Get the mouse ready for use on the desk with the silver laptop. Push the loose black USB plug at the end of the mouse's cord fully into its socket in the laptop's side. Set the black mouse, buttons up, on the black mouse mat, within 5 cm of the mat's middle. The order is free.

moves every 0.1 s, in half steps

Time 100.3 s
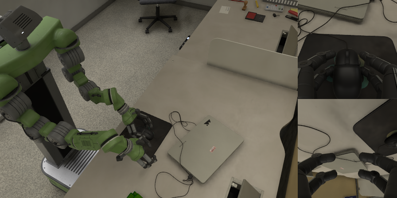C548 R491747387558579521467499594040t519472631i518528630m482528631r482472631e392730405 L483762428562571465451500413046t518531647i518469647m482467647r482534647e401758500

Lt500513500i500487500m500519495r500480494
Lt500512500i500488500m500516496r500483495
Lt500507500m500514496r500485496
Lm500512497r500487497
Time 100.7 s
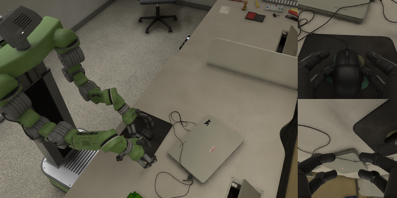C548 R491747387558579521467499594040t519472631i518528630m482528631r482472631e392730405 L483763428562571465451500413072t518544647i518456647m482466646r482534646e401758500

Li500499500m500510497r500489497
Lm500509498r500491498
Lm500507499r500494499
Lm500505499r500496499
Lm500503500r500497500
Lm500501500r500499500
Lm500499500r500501500
Lm500497500r500503500
Lm500496501r500504500
Lm500494501r500506501
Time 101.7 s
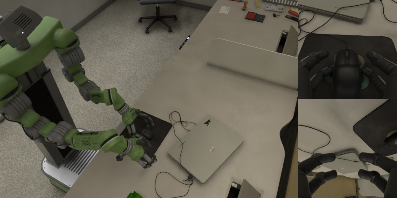C548 R491747387558579521467499594040t519472631i518528630m482528631r482472631e392730405 L483763428562571465451500413074t518545647i518455647m482462646r482537646e401758500

Lm500494501r500507501
Lm500495500
Lm500496500r500504500
L493484504t500506500i500494500m500492500r500508500
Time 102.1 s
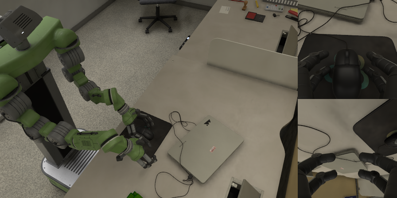C548 R491747387558579521467499594040t519472631i518528630m482528631r482472631e392730405 L483763428562571465451500413074t518545647i518455647m482456647r482544647e401758500

Re502498500 L487466507t500512500i500488500m500487500r500513500e506498491
L485452507t500512500i500488500m500488500r500512500e508494488
L486448509t500507500
L482440510
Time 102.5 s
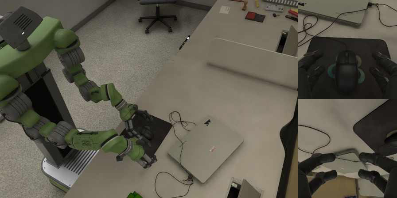C548 R491747387558579521467499594040t519472631i518528630m482528631r482472631e392730405 L481754429562571465451500413098t518557647i518443647m482443647r482557647e402756498

L478434513
L473420516
L469414519
L476438513
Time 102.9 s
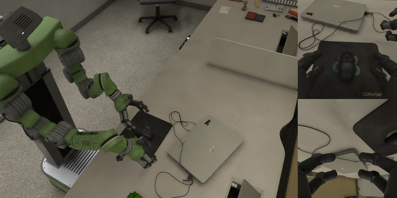C548 R491747387558579521467499594040t519472631i518528630m482528631r482472631e392730405 L476739432562570465451500413099t518558647i518442647m482442647r482558647e402749497

L489474506
hold
hold
hold
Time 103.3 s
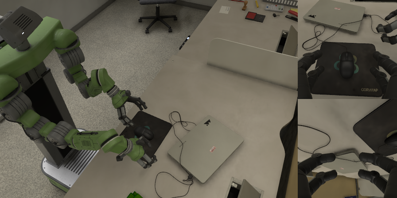C548 R491747386558579521467499594040t519472631i518528630m482528631r482472631e392730405 L475736433562571465451500413099t518558647i518442647m482442647r482558647e403747496

hold
L498498502
hold
hold
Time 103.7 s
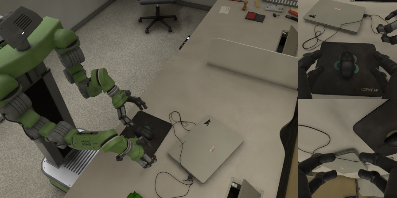C548 R491747387558579521467500594040t519472631i518528630m482528631r482472631e392730405 L475736433562571465451500413099t518558647i518442647m482442647r482558647e403747496

hold
hold
hold
hold
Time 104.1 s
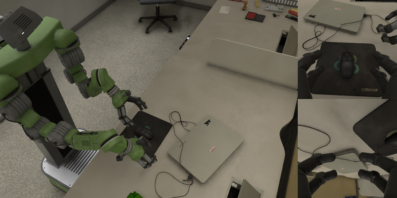C548 R491747387558579521467499594040t519472631i518528630m482528631r482472631e392730405 L475736433562571465451500413099t518558647i518442647m482442647r482558647e403747496

done
